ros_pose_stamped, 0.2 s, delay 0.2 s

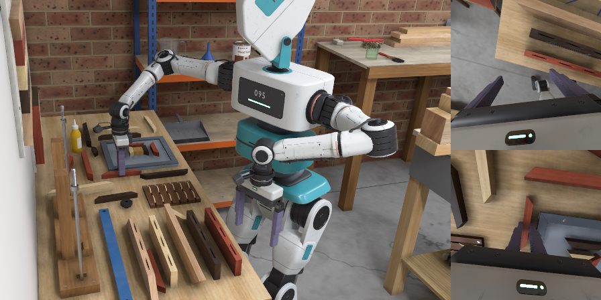R 378 -495 25, 0 0 -100, -42 -91 0, 19. L 400 250 138, 0 0 -100, 0 -100 0, 128. Base. Camera 1347 1035 957, -65 -64 -42, -72 69 6
right_pose: {position: {x: 0.3777, y: -0.4951, z: 0.0247}, orientation: {x: 0.977, y: -0.213, z: -0.001, w: 0.002}}
right_gripper: {position: 0.0185}
left_pose: {position: {x: 0.3997, y: 0.2502, z: 0.1380}, orientation: {x: 1.000, y: 0.001, z: 0.000, w: 0.000}}
left_gripper: {position: 0.1280}
base: {forward: 0.0000, left: 0.0000, turn_left: 0.000}

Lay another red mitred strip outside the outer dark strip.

right_pose: {position: {x: 0.3722, y: -0.5069, z: 0.0707}, orientation: {x: 0.963, y: -0.270, z: 0.000, w: 0.002}}
right_gripper: {position: 0.0000}
